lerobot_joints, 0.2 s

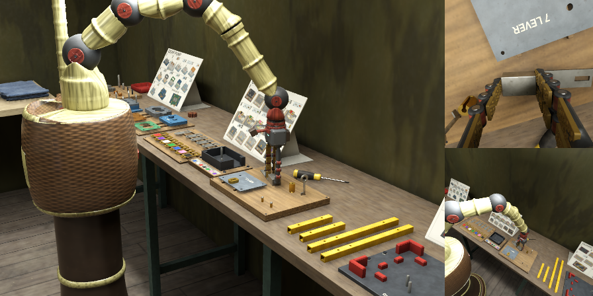R joints 21 49 23 74 0 33 -17, 652 -232 46, 0 0 -100, 5 100 0, 51. Torso joints 410. Base. Camera -19 -1983 801, 25 91 -33, 96 -27 -1
{"j1.pos": 20.5, "j2.pos": 48.9, "j3.pos": 23.2, "j4.pos": 74.3, "j5.pos": -0.1, "j6.pos": 33.5, "j7.pos": -17.4, "grip.pos": 39, "t1.pos": 409.8, "forward.pos": 0.0, "left.pos": 0.0, "turn_left.pos": 0.0}

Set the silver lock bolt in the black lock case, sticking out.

{"j1.pos": 20.5, "j2.pos": 46.9, "j3.pos": 22.9, "j4.pos": 75.4, "j5.pos": 0.0, "j6.pos": 34.5, "j7.pos": -17.5, "grip.pos": 31, "t1.pos": 409.9, "forward.pos": 0.1, "left.pos": -0.1, "turn_left.pos": 0.0}
